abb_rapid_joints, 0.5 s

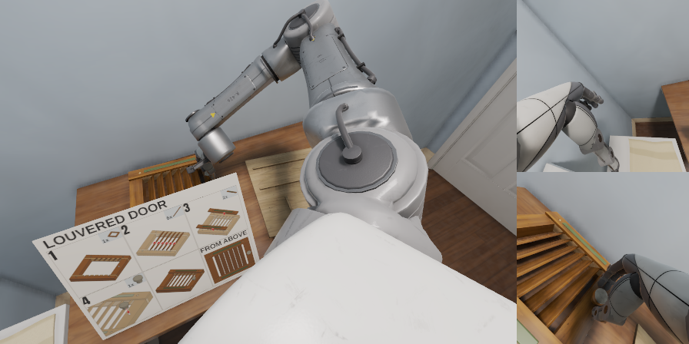R joints 70 74 -101 110 -146 54 -78, 551 -383 64, -1 -1 -100, 93 -37 0, 41, tips 14 22 134, 25 79 136, 7 79 136, -11 43 71. L joints 83 79 -38 119 86 -97 58, 582 305 578, 0 0 -100, -100 0 0, 104, tips 9 10 133, 25 -112 135, 6 -113 135, -11 -113 131. Torso joints 876. Base. Head -54 50. Camera 101 -63 691, 38 -52 -77, -81 -59 0
T_ROB_R: MoveAbsJ [70.0,74.3,-100.9,109.9,-146.1,53.6,-77.9], vmax, fine, tool0;
T_ROB_R: g_MoveTo 40.6;
T_ROB_R: Set_thumb [13.9,22.2,134.1];
T_ROB_R: Set_index [25.3,78.6,135.7];
T_ROB_R: Set_middle [7.2,79.5,135.7];
T_ROB_R: Set_ring [-10.6,43.0,70.8];
T_ROB_L: MoveAbsJ [82.6,79.3,-38.4,118.9,86.4,-97.3,58.2], vmax, fine, tool0;
T_ROB_L: g_MoveTo 103.7;
T_ROB_L: Set_thumb [8.8,10.0,133.1];
T_ROB_L: Set_index [24.9,-112.4,134.9];
T_ROB_L: Set_middle [6.5,-112.6,135.3];
T_ROB_L: Set_ring [-11.3,-113.3,131.3];
Set_torso [876.2];
Set_base [0.0,0.0,0.0];
Set_head [-53.9,49.9];

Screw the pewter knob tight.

T_ROB_R: MoveAbsJ [72.2,78.3,-105.7,107.5,-147.2,32.6,-95.5], vmax, fine, tool0;
T_ROB_R: Set_thumb [13.8,21.7,134.7];
T_ROB_R: Set_index [25.3,79.5,135.6];
T_ROB_R: Set_ring [-10.5,43.0,70.9];
T_ROB_L: MoveAbsJ [82.6,79.3,-38.4,118.9,86.3,-97.3,58.1], vmax, fine, tool0;
Set_base [0.1,0.1,0.0];
Set_head [-53.8,49.8];
